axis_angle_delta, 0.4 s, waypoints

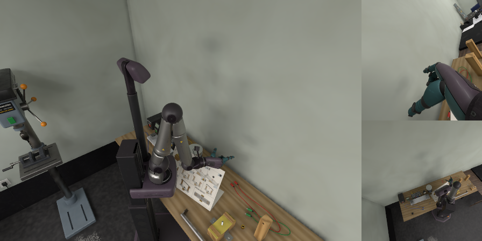R 450 74 407, 66 74 -13, 75 -66 5, 72, tips 15 -12 123, 15 106 124, 6 44 75, -10 40 67, -21 39 60. Base. Camera 203 -742 1229, -1 82 -57, 100 -1 -3

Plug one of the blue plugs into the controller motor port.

position: 0.0 0.2 0.0; gripper: 7.1; thumb: 0.0 0.0 0.0; index: 0.0 0.0 0.0; middle: 0.0 0.0 0.0; ring: 0.0 -0.1 0.1; little: 0.0 0.1 0.0
base: -7.9 7.5 11.0
